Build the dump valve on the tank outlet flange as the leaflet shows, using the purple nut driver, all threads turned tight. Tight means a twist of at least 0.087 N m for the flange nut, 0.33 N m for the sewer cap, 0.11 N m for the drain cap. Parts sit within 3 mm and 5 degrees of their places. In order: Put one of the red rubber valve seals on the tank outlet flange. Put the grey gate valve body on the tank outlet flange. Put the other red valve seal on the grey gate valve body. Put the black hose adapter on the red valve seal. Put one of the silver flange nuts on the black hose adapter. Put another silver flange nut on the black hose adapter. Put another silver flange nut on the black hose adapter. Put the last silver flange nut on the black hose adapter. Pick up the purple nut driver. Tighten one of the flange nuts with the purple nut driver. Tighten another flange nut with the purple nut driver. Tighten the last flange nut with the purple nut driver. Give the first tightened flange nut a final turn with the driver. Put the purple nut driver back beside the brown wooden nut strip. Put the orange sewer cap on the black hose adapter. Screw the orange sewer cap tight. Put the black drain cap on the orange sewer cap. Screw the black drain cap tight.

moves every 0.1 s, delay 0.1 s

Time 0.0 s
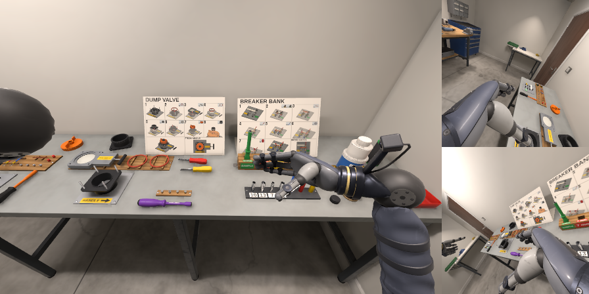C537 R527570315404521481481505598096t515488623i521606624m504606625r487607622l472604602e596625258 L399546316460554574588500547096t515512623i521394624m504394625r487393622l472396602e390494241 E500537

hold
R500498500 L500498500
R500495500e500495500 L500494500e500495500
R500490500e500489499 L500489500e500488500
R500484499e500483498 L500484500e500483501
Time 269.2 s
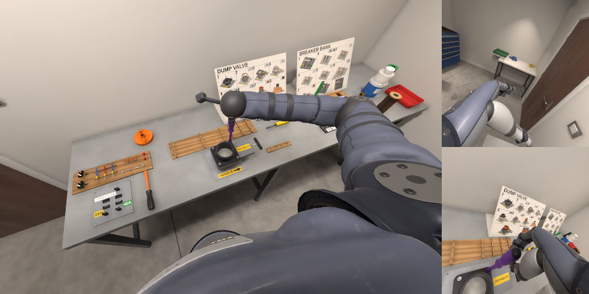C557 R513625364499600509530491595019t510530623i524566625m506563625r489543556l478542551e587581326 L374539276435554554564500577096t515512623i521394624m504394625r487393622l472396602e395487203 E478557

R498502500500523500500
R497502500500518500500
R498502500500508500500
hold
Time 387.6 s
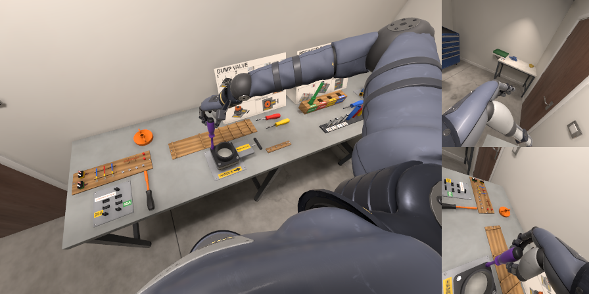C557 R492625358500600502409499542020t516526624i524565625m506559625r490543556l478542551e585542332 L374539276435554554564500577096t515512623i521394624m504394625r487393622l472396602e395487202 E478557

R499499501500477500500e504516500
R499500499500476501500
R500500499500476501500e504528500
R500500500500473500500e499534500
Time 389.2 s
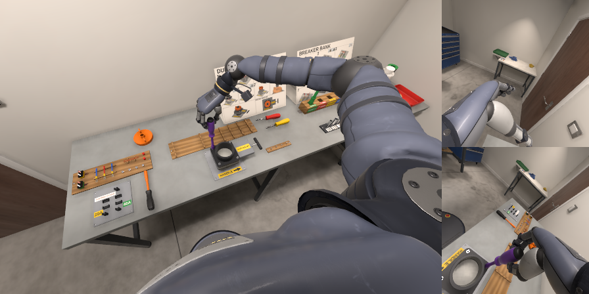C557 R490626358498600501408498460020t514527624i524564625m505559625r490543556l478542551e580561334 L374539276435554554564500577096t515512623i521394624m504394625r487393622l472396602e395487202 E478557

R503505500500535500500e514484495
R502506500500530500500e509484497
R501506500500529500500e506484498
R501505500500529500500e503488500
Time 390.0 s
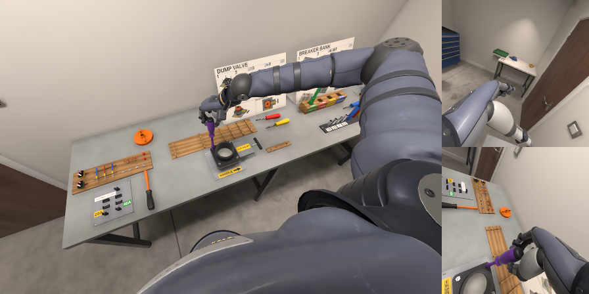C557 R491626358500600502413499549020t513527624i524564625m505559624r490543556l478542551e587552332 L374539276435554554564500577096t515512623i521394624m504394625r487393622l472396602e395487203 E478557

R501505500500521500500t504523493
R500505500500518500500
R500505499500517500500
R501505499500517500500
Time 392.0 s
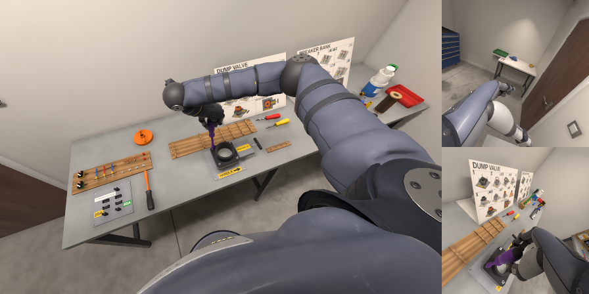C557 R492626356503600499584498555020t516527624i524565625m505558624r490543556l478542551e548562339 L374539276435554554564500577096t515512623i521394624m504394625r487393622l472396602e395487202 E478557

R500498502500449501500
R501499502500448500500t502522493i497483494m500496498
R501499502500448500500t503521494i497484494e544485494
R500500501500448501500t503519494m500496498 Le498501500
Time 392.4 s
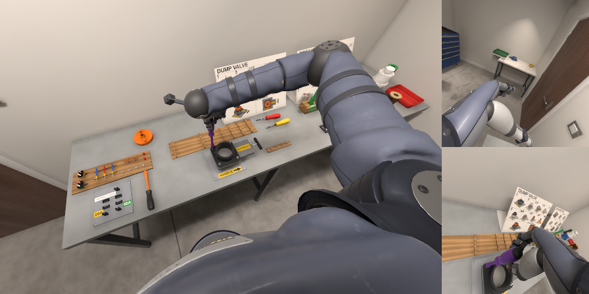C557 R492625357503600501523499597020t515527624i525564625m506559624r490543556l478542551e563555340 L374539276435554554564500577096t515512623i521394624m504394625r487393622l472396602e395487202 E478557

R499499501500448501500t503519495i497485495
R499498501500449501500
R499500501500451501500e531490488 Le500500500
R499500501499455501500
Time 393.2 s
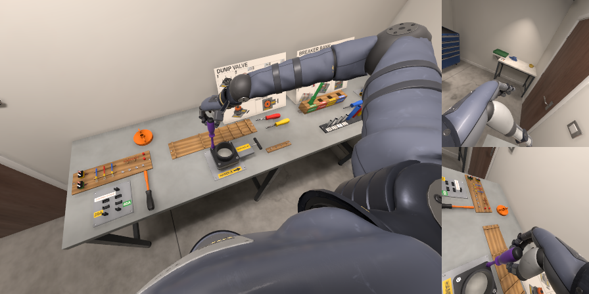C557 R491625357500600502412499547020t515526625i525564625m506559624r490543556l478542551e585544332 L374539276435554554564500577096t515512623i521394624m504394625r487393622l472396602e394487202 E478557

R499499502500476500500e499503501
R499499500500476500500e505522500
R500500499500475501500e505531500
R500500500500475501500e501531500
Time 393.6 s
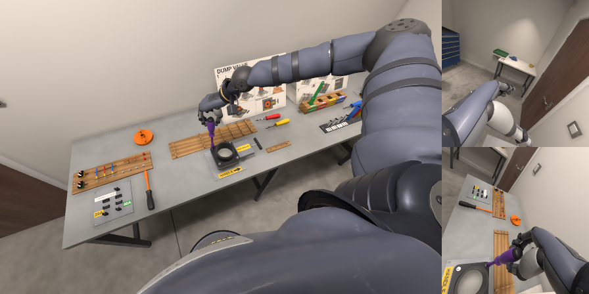C557 R491625358500600502401499514020t515526625i525564625m506559624r490543556l478542551e585545333 L374539276435554554564500577096t515512623i521394624m504394625r487393622l472396602e395487203 E478557

R500500500500469500500m500497499e493531502
R499499499500459500500
R498502499500463501500
R498508499500480500500t504519495
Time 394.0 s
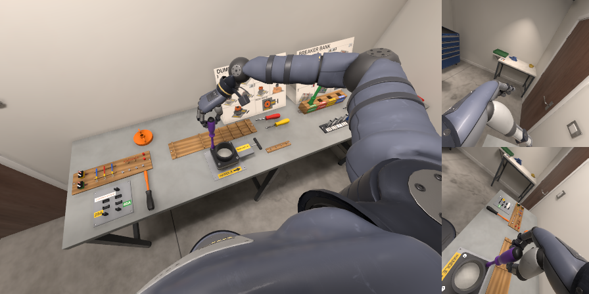C557 R491625358498600501406499467020t515526625i525564625m506559625r490543556l478542551e581558334 L374539276435554554564500577096t515512623i521394624m504394625r487393622l472396602e394487203 E478557

R499509500
hold
R503505499
Rt503520494
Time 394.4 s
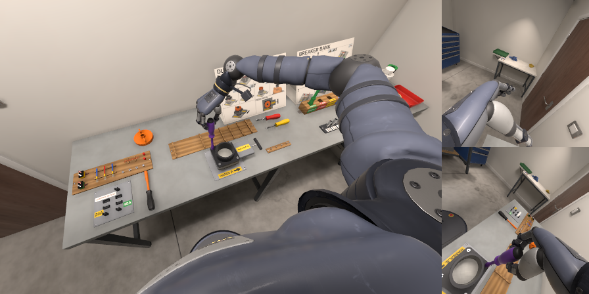C557 R490627358498600501413498451020t516526624i525564625m506559624r490543556l478542551e578561335 L374539276435554554564500577096t515512623i521394624m504394625r487393622l472396602e395487203 E478557

hold
R501506501500512500500
R502506501500532499500t503521494i496484495m500496499e522488493
R503505500500540499500i496484494e521475494
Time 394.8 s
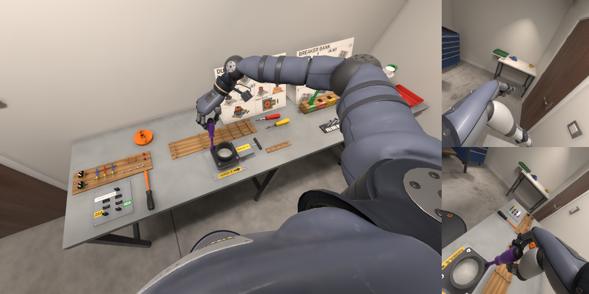C557 R490627358497600501410498457020t515527624i525564625m506559624r490543556l478542551e579561335 L374539276435554554564500577096t515512623i521394624m504394625r487393622l472396602e395487203 E478557

R503505499500534500500t503522493i497483494m499495498e512470497
R503506500500528500500e502469499
R502506501500525500500e498472500
R502506500500524500500
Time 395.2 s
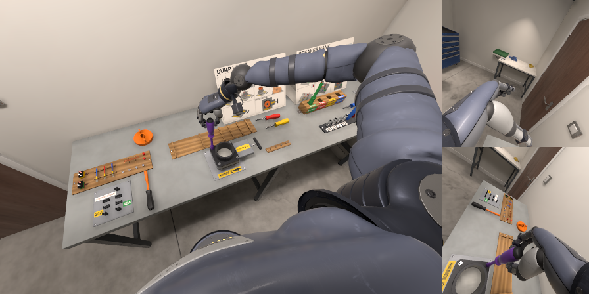C557 R490626358499600502400499505019t515527624i524565625m506559624r490543556l478542551e584548334 L374538276435554554564500577096t515512623i521394624m504394625r487393622l472396602e394487203 E478557

R502506499499524500500
R503506498499523500500
R503506499500523500500t504522493
R503506500500523500500
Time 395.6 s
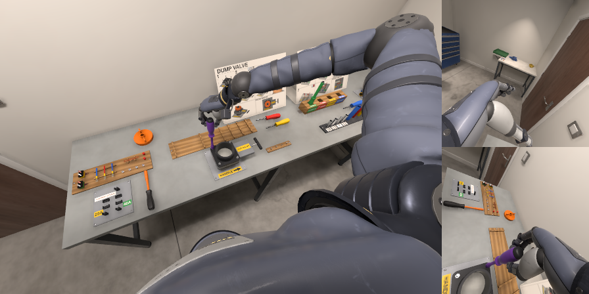C557 R491626358499600502408498538019t515527624i525564625m505559624r490543556l478542551e584542333 L374539276435554554564500577096t515512623i521394624m504394625r487393622l472396602e395487203 E478557

R502505500500521500500
R501505500500519500500t504523493
R501505499500517500500
R501505499500516500500
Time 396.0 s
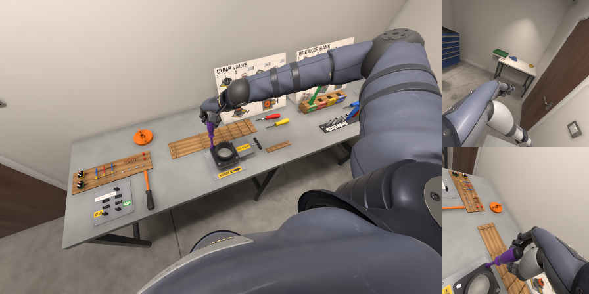C557 R491626358499600503423498564019t515527624i525565625m505559624r490543556l478542551e585548333 L374539276435554554564500577096t515512623i521394624m504394625r487393622l472396602e394487203 E478557

R501505499499516500500e492505503
R501505499499516500500e491505503
R501505499500520499500e488506505
R501505498500533499500t504522494e478511508
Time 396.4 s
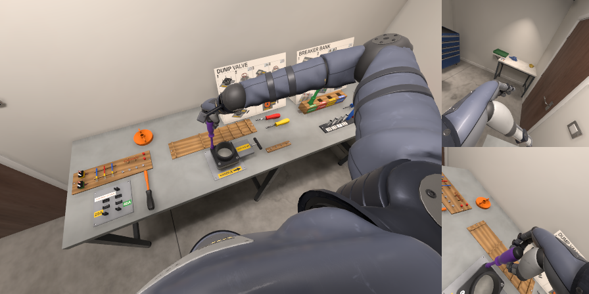C557 R492626358500600502440498580019t515527624i525565625m505559624r490543556l478542551e583550334 L374539276435554554564500577096t515512623i521394624m504394625r487393622l472396602e395487203 E478557

R501506498500546500500e465512511 Le499501500
R501506498500551500500e458512512
R500505498500552500500e455514510
R500505498500552499500t503521494m501497499e454517506 Le500498500
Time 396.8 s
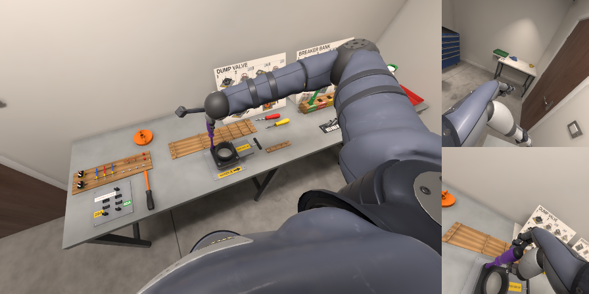C557 R492626358501600502495498600019t515527624i525564625m505558624r490543556l478542551e570554338 L374538276435554554564500577096t515512623i521394624m504394625r487393622l472396602e394487203 E478557

R500505498500546499500e460516503
R500505498500527499500
Rt504520494i497484494
hold
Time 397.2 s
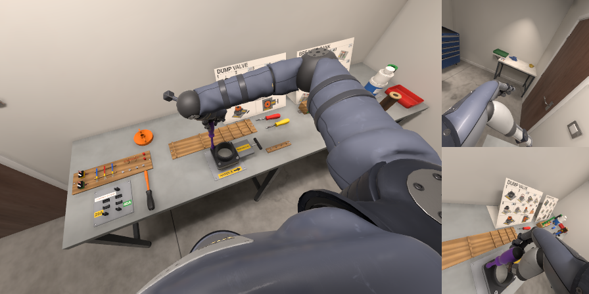C557 R492627357502600500553498585020t515527624i525564625m506559624r490543556l478542551e556560340 L374539276435554554564500577096t515512623i521394624m504394625r487393622l472396602e395487203 E478557

R501505500
Rt504522493i497483494
R500503501m500496498
R500498501500499500500i496483494
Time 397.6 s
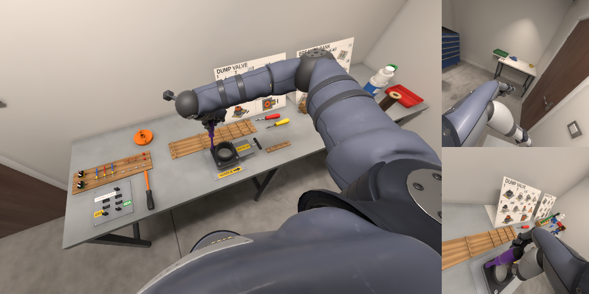C557 R492627357503600500554498584020t515527624i525564625m506559624r490543556l478542551e555560340 L374539276435554554564500577096t515512623i521394624m504394625r487393622l472396602e394487203 E478557

R500495501500492501500
R500495502500474501500t503523493
R500497502500457501500e536484497
R501498501501450501500
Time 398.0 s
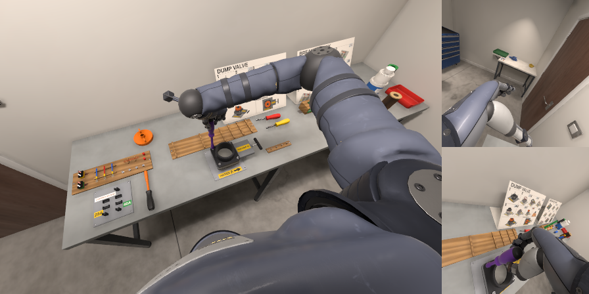C557 R492625357502600500539499592020t516527624i523565625m506559624r490543556l478542551e560558339 L374539276435554554564500577096t515512623i521394624m504394625r487393622l472396602e395487202 E478557

R501498500501449501500
R500499500500449500500e544489488
R498500501500448500500
R498500501500449501500e531485488 Le500500500
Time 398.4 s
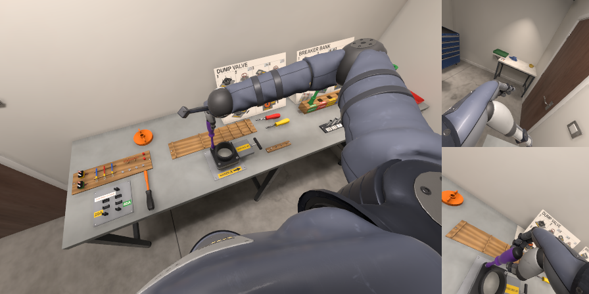C557 R492625358502600502467499594020t516527624i523565625m506559624r490543556l478542551e577553336 L374539276435554554564500577096t515512623i521394624m504394625r487393622l472396602e394487202 E478557

R499500500500453501500e518478492 Le500500499
R499498500500462502500
R499498501499472502500t501522493m500496499
R499499501499476501500e494483501
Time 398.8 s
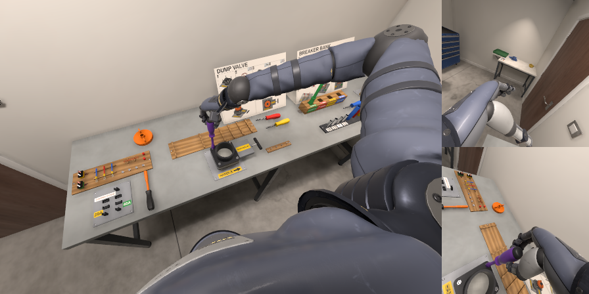C557 R492625357501600502419500558020t516527624i523565625m506559624r490543556l478542551e585545332 L374539276435554554564500577096t515512623i521394624m504394625r487393622l472396602e394487202 E478557

R499499501500477500500
R499499501501477500500e502508500
R499499500500475501500e507526499
R500500499500474501500e505532500
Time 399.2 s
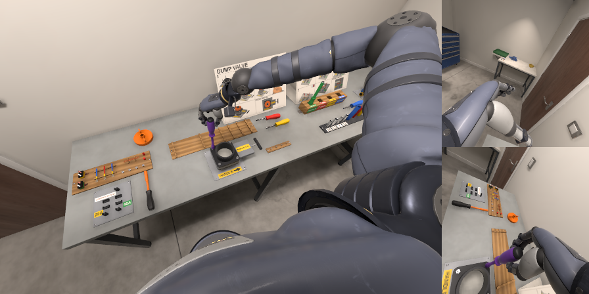C557 R491625358500600502402499522020t515527624i523565625m506559625r490543556l478542551e584542333 L374539276435554554564500577096t515512623i521394624m504394625r487393622l472396602e395487202 E478557

R500499500500474501500t502521493i498484494e500533500
R499499499500467500500e492536502
R499500499500458500500
R498504499500465500500
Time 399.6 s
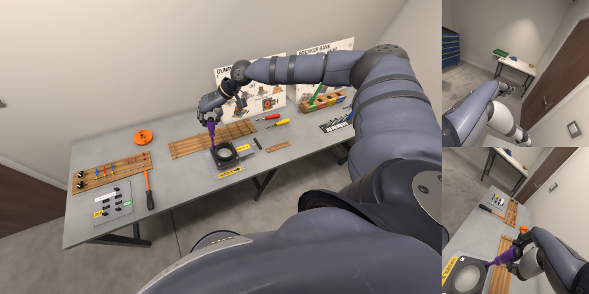C557 R491625358498600501401499488020t515527624i524565625m506559625r490543556l478542551e584557333 L374539276435554554564500577096t515512623i521394624m504394625r487393622l472396602e394487202 E478557

R498508500500483500500
R500509499
hold
Rt502523493i497483494m499495498
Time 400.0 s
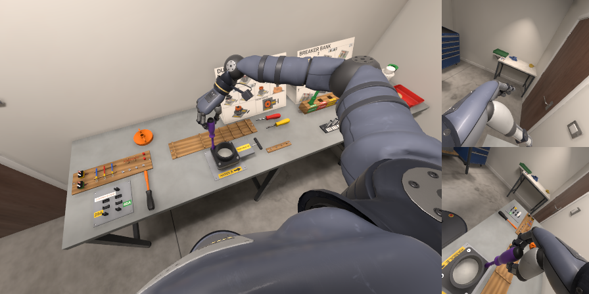C557 R491626358498600500413498451020t515527624i524565625m506559625r490543556l478542551e579561335 L374539276435554554564500577096t515512623i521394624m504394625r487393622l472396602e395487202 E478557

hold
Rt502524492i497482494
R500505501500505500500
R500505501500512500500t503525492m500495498
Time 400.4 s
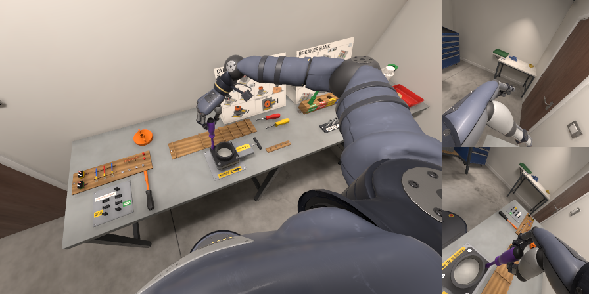C557 R490626358497600501413498451019t515527624i524565625m505558624r490543556l478542551e578562335 L374539276435554554564500577096t515512623i521394624m504394625r487393622l472396602e394487203 E478557

R502505500500517499500
R503505500500519499500
R502505501500520499500
R502505501500520499500e511492496
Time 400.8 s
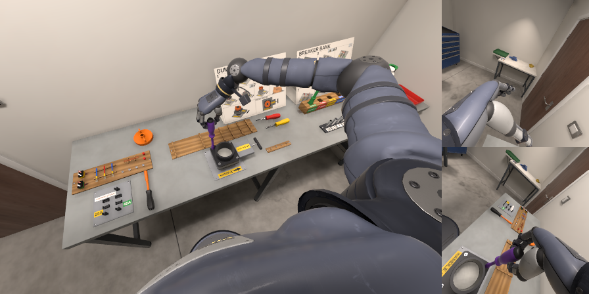C557 R490626358498600501404498471019t514527624i524565625m505559624r490543556l478542551e582560334 L374539276435554554564500577096t515512623i521394624m504394625r487393622l472396602e394487203 E478557

R501505501500520500500e509490497
R501505500500520500500t503524493
R501505499500514500500
R502505500500507500500
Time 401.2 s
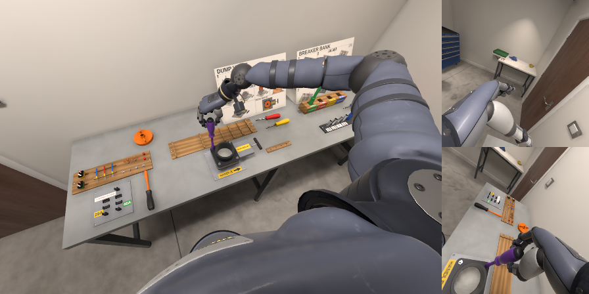C557 R491626358498600501400498499019t514527624i524565625m505559624r490543556l478542551e586557332 L374539276435554554564500577096t515512623i521394624m504394625r487393622l472396602e395487203 E478557

hold
Rt504523493i498483494
hold
R501505500500505499500t504522493m501496498
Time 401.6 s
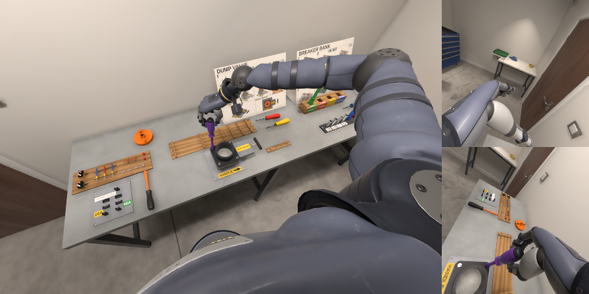C557 R491626358498600502400498505019t514527624i524565625m505559624r490543556l478542551e587556332 L374539276435554554564500577096t515512623i521394624m504394625r487393622l472396602e394487203 E478557

R502505500500512499500
R502505499500518500500i497484495
R502505499500519500500
R502505499500519500500
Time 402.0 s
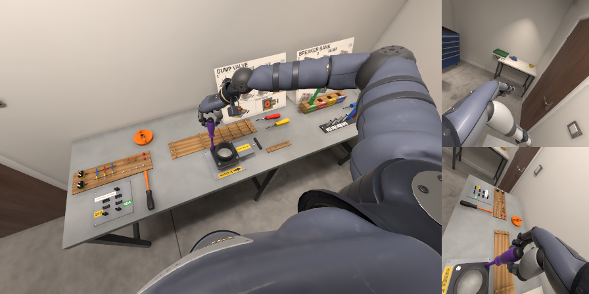C557 R491626358499600502401499516019t514527624i525564625m506559624r490543556l478542551e588554332 L374539276435554554564500577096t515512623i521394624m504394625r487393622l472396602e395487203 E478557

R501505500500519500500e500499500
R501505500500520500500
R501505500500520499500
R501505500499515500500
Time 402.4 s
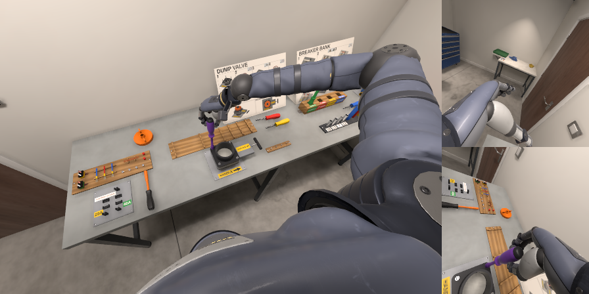C557 R491626358499600503409498542020t514527624i525565625m506559624r490543556l478542551e588554332 L374539276435554554564500577096t515512623i521394624m504394625r487393622l472396602e394487203 E478557

hold
Rt505521493i496483494m499494498
hold
R501505499
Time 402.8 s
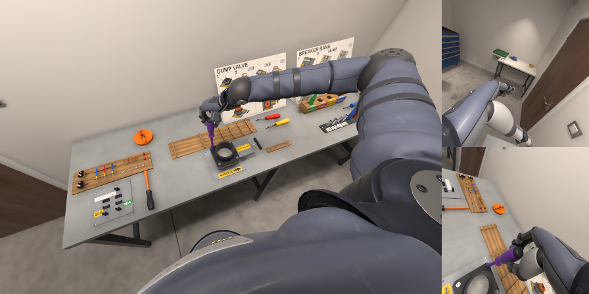C557 R491626358499600502418498557019t514527624i525565625m506559624r490543556l478542551e588556332 L374539276435554554564500577096t515512623i521394624m504394625r487393622l472396602e394487203 E478557

R501505499500505499500t505523493
R502505499500513499500
R501505499500517500500t504524492i498481493
R501505499500519500500
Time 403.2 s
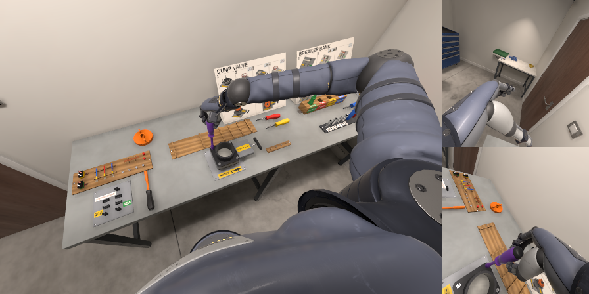C557 R492626358500600502423498564019t516527624i523565625m505558624r490543556l478542551e588557332 L374539276435554554564500577096t515512623i521394624m504394625r487393622l472396602e394487203 E478557

R501505499500519500500
R501505499500519500500
R501504499500519500500e487504505
R500504498500519500500
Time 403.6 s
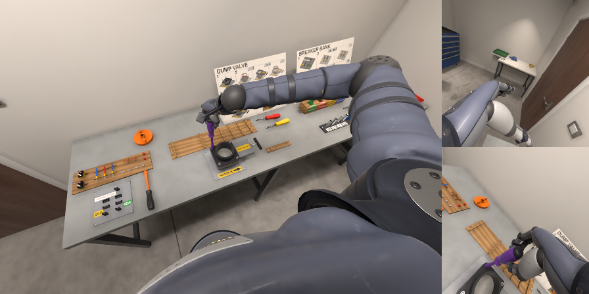C557 R492627358500600503443498582019t515527624i526564625m506558624r490543556l478542551e585560333 L374539276435554554564500577096t515512623i521394624m504394625r487393622l472396602e394487203 E478557

R499500499500514500500t505523493i496483494
R500501499500507500500
Rt505522493m500496498
hold
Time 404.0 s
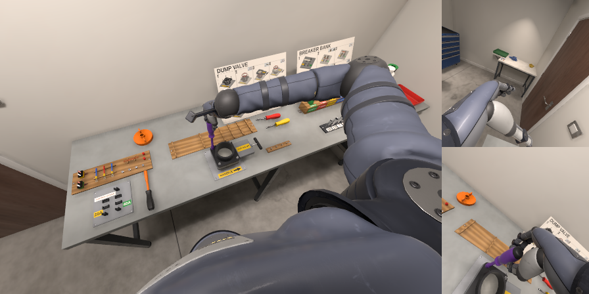C557 R492627358501600502460498592019t514527624i525564625m506558624r490543556l478542551e581561334 L374538276435554554564500577096t515512623i521394624m504394625r487393622l472396602e395487202 E478557

Rt505521494m500496499
R500501500500506500500i496484494
R499501500500515500500
R499501499500521500500
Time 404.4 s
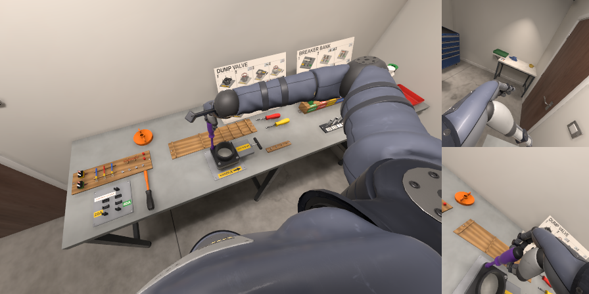C557 R492627358501600502464498593020t515527624i525564625m506558625r490543556l478542551e580561334 L374538276435554554564500577096t515512623i521394624m504394625r487393622l472396602e394487202 E478557

R500501499500524500500
R500501499500518500500
R500501500500509500500
hold
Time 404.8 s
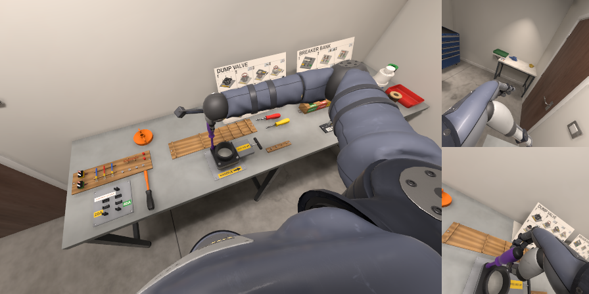C557 R492627357501600502492498600020t515526624i524564625m505558625r490543556l478542551e574565336 L374538276435554554564500577096t515512623i521394624m504394625r487393622l472396602e395487202 E478557

hold
R500501500500501499500
R500501500500509499500e490499503
R500501500500519500500
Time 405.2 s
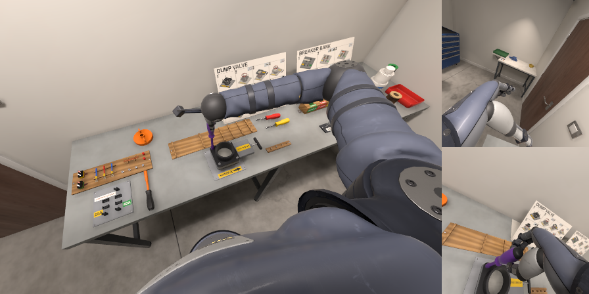C557 R492627357501600502495498600020t515527624i524564625m505558625r490543556l478542551e572565336 L374538276435554554564500577096t515512623i521394624m504394625r487393622l472396602e394487202 E478557

R499501499500523500500
R499501499500522500500
R500501500500515500500
hold
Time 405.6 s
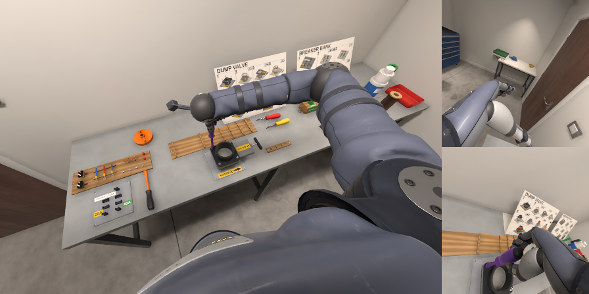C557 R492627357502600501520498598020t514526624i524564625m505558625r490543556l478542551e565567338 L374538276435554554564500577096t515512623i521394624m504394625r487393622l472396602e395487202 E478557

hold
R500501500500510500500
R500501499500519500500e483504501
R499501499500523500500e479496503
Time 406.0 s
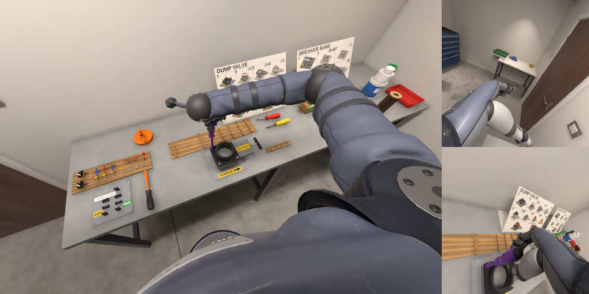C557 R492627357502600501534498594020t514526624i524564625m505558625r490543556l478542551e562568338 L374538276435554554564500577096t515512623i521394624m504394625r487393622l472396602e394487202 E478557

R499501500500522500500e479489504
R499501500500515500500
Rt508522494i498484495m500495498
hold
